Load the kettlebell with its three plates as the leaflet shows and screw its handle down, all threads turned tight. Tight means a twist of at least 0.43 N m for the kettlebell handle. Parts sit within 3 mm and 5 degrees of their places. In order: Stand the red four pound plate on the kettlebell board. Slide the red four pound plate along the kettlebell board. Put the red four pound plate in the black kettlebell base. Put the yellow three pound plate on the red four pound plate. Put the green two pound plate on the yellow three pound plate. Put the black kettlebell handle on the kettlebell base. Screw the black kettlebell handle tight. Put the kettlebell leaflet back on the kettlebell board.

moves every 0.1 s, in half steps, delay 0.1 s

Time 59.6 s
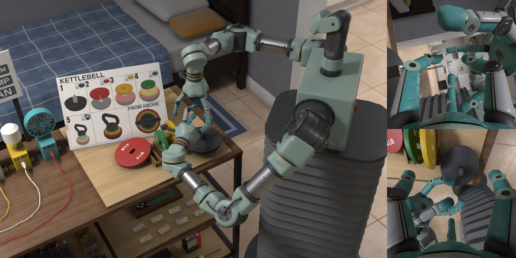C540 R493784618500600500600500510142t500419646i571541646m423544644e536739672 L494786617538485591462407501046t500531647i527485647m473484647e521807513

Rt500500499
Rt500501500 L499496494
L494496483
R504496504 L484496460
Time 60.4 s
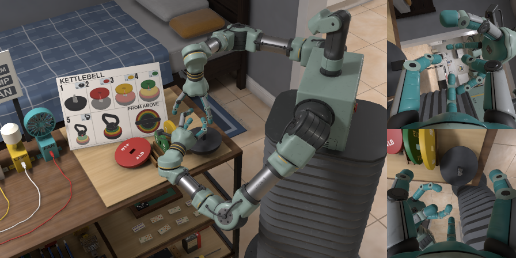C540 R494784618500600500600500510142t500416646i572542646m427542646e537738673 L491786610538486592462407501046t500531647i527485647m473484647e520804507

R534482559505486506500 L470492425475482495500
R540488572509478509500 L475492436469476491500
R545496582511470513500 L478492446465472492500
R549500585514462517500 L481492450463470490500
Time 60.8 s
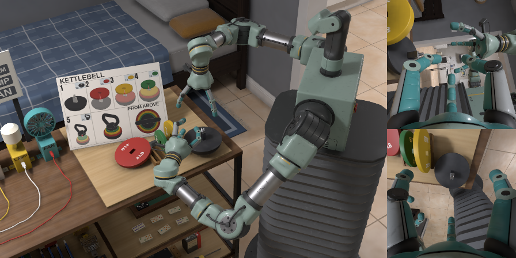C540 R498781627497600502599503516142t500416646i572542646m427542646e541736682 L484786595528496596459409508046t500531647i527485647m473484647e521799494

R550502587514460519500 L481490452463470490500
R550504587514458519500e571502577 L481490452463470490500
R550504589514458519500 L481490452463470490500
R552506589514458517500 L479490452463470490500
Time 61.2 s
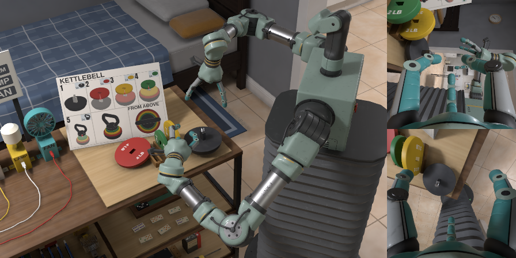C540 R505782641485599508592511537142t500416646i572542646m427542646e552734695 L480786586512515598451415520046t500531647i527485647m473484647e523790480

R552506589516458518500 L479490452463470490500
R549504583514460517500 L481492452463472490500
R544504578514464517500 L481490454463472490500
R537502562511470513500 L481492454463470490500
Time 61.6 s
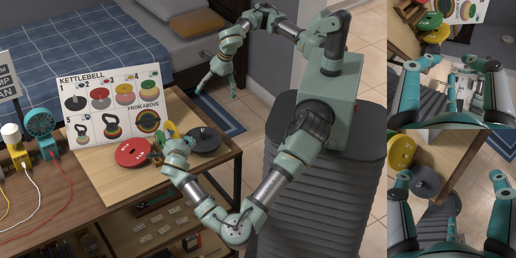C540 R513783656472595512579516560142t500416646i572542646m427542646e567735708 L475785578498536593443423528046t500531647i527485647m473484647e522778470

R527502545509478509500 L479492454461470490500
R517500526 L479492452461470490500
R509500513502494502500 L477492452461470490500
L479492452463470490500
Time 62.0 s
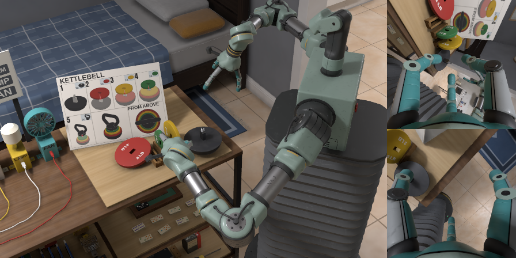C540 R517783664465593512569517571142t500416646i572542646m427542646e579736714 L472785571487553584435432533046t500531647i527485647m473484647e521767466

R502498502 L479492454463470490500
L479490454463470490500
L479490456461470490500
L479492456461470490500
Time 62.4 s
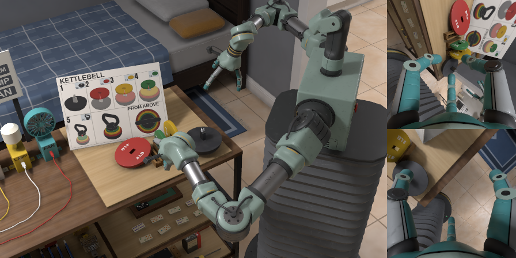C540 R518783665465593512567516572142t500416646i572542646m427542646e580736715 L468785563478570567425443534046t500531647i527485647m473484647e518760466

L479492456461470490500
L479494456463470490500
L477492454463470490500
L477494454463470490500
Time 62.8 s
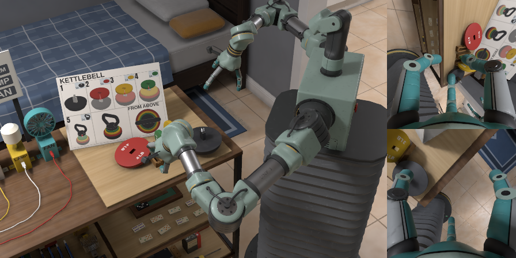C540 R518783665465593512568516572142t500416646i572542646m427542646e580736715 L463784554472586543416457531046t500531647i527485647m473484647e513754469

L477492456461472490500
L479494458463472490500
L482492462465474492500
L484494467471478493500
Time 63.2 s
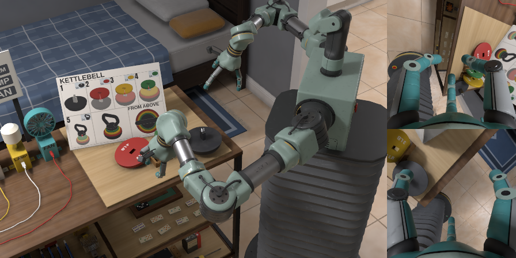C540 R518783665465593512568516572142t500416646i572542646m427542646e580736715 L459784546472594519409468525046t500531647i527485647m473484647e508749475

L490494477479484494500
L495496487488490497500
hold
L502498498
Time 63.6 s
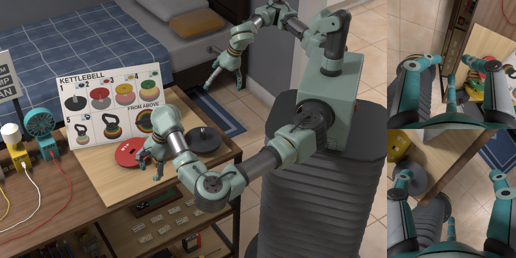C540 R518783665465593512568516572142t500416646i572542646m427542646e580736715 L456784541475597504405474518046t500531647i527485647m473484647e504744478

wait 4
R500498500 L502498500
L500498500
hold
hold
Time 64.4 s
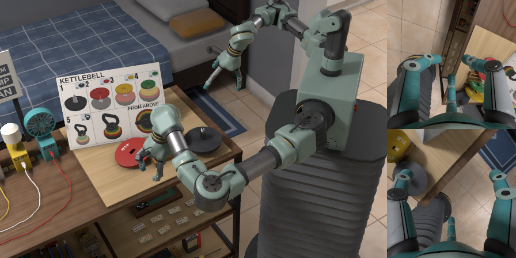C540 R517783665465593512568516572142t500416646i572542646m427542646e580736715 L456784540474597503405474518046t500531647i527485647m473484647e504744479

L502498500
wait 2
B500501499
R502498500 B500504493
B500510482
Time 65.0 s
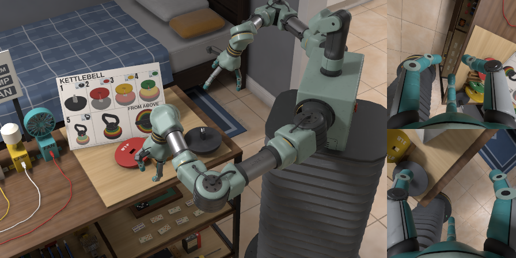C540 R517783665465593512568516572142t500416646i572542646m427542646e580736715 L456784540474597503405474518046t500531647i527485647m473484647e504744479

R502498498 B501518468
B501525455
B502531444
B502537435
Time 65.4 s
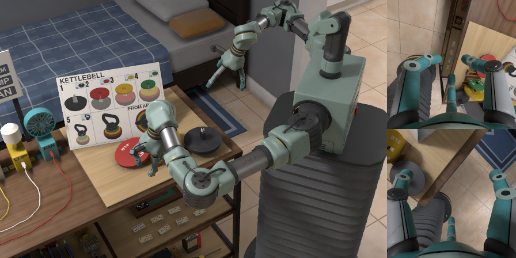C540 R522784667465593515573517566142t500416646i572542646m427542646e588736711 L451784547474597504407474526046t500531647i527485647m473484647e494744481

B503541427
B504544421
B504546417
B504547415
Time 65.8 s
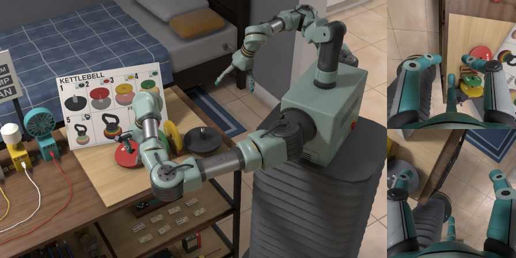C540 R532783667469593520583516553142t500416646i572542646m427542646e607736698 L442784561476597509412474541046t500531647i527485647m473484647e471744492

B504547416
B504545420
B503542426
B503537433
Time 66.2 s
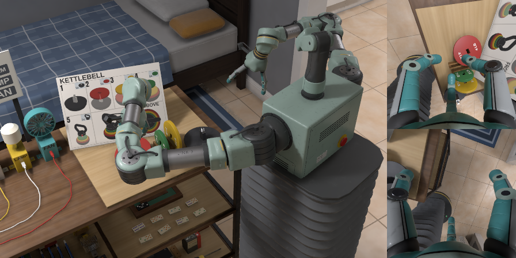C540 R548783666475593528594516530142t500416646i572542646m427542646e626736679 L433784586479597515426474562046t500531647i527485647m473484647e446744509

B502532441
B502527452
B501520464
B501513478
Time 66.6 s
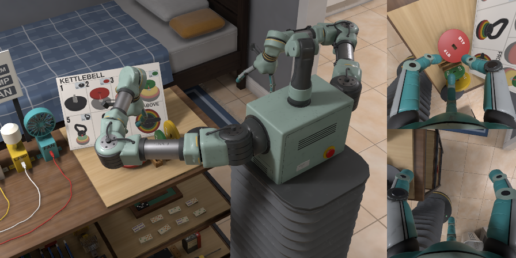C540 R557783663480593532598516514142t500416646i572542646m427542646e637736662 L431784603482597518437474573046t500531647i527485647m473484647e431744525

hold
hold
hold
hold
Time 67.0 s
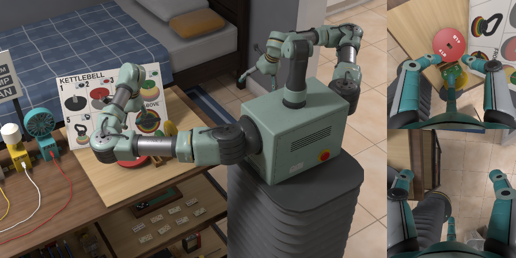C540 R559783662481593532598516510142t500416646i572542646m427542646e639736658 L431784607482597519440474576046t500531647i527485647m473484647e427744529

hold
hold
Lt500501500i501499500m499500500
Lt500514503i513493503m488493503
